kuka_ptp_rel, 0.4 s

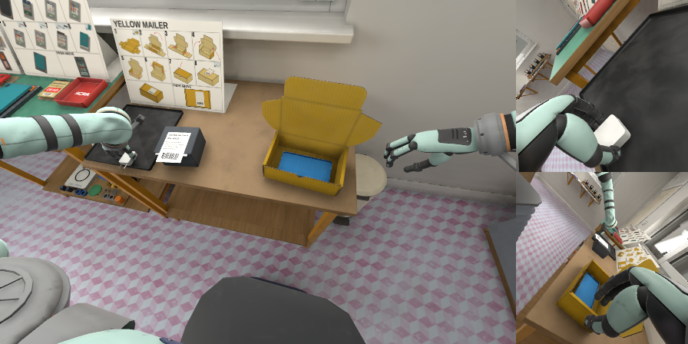R joints 57 79 -39 113 134 -65 -26, 479 -191 885, 3 17 -99, 17 97 17, 24, tips 12 21 104, 18 57 105, 3 58 105. L joints 63 91 -80 94 83 -87 151, 458 573 729, 0 0 -100, 3 -100 0, 31, tips 13 -17 104, 18 -60 105, 4 -60 105. Torso joints 149. Base. Head 14 45. Camera 200 21 1242, 49 17 -86, 24 -97 -6

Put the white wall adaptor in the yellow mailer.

L: PTP_REL {A1 1.53, A2 2.53, A3 1.07, A4 2.09, A5 2.50, A6 -2.47, A7 -0.66}
L: GRIP(15.5)
L: SET_thumb({thumb_x -0.2, thumb_y -1.3, thumb_z 0.0})
L: SET_index({index_x -0.7, index_y 1.9, index_z 0.6})
L: SET_middle({middle_x 0.0, middle_y 2.3, middle_z 0.1})
